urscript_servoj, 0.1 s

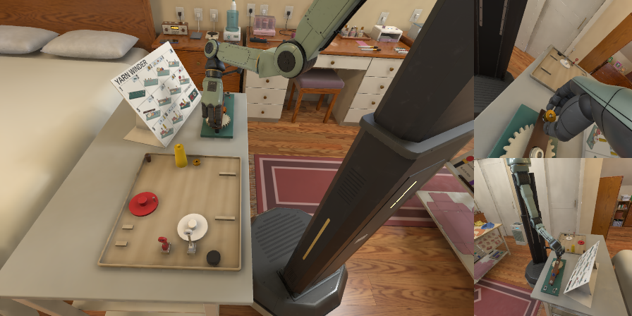R joints -21 19 65 30 -105 -124, 435 232 80, 1 0 -100, -85 53 0, 24, tips 19 33 149, 31 76 150, 8 77 149, -13 48 80. Torso joints 793. Base. Camera -282 526 630, 62 -35 -70, -45 -89 5
servoj([-0.3693, 0.3265, 1.1377, 0.5257, -1.8401, -2.1701])
rq_move(202)
set_thumb([0.019, 0.033, 0.149])
set_index([0.031, 0.076, 0.150])
set_middle([0.008, 0.077, 0.149])
set_ring([-0.013, 0.048, 0.080])
set_torso([0.793])
set_base([0.000, 0.000, 0.0000])

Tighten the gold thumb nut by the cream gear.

servoj([-0.3111, 0.2099, 1.3001, 0.6207, -1.6892, -1.8361])
rq_move(207)
set_thumb([0.019, 0.034, 0.149])
set_index([0.031, 0.074, 0.150])
set_middle([0.008, 0.074, 0.150])
set_ring([-0.013, 0.048, 0.079])
set_base([0.000, 0.000, -0.0003])
